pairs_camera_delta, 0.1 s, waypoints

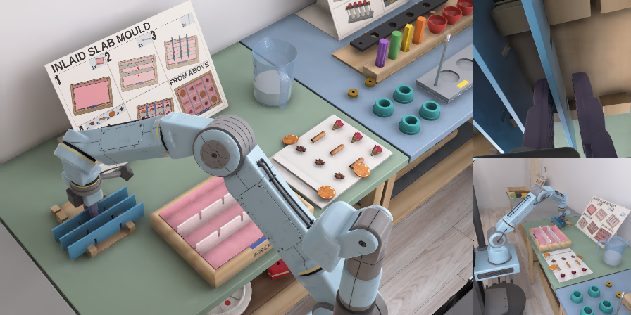R -325 124 1555, 0 71 71, -65 -54 53, 16. Base. Camera 2014, 0 -70 -71

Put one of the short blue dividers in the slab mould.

position x=-2 y=+0 z=+4 rotation rx=+0.5 ry=-0.1 rz=+0.0 | base forward=+0 left=+0 turn_left=+0.0
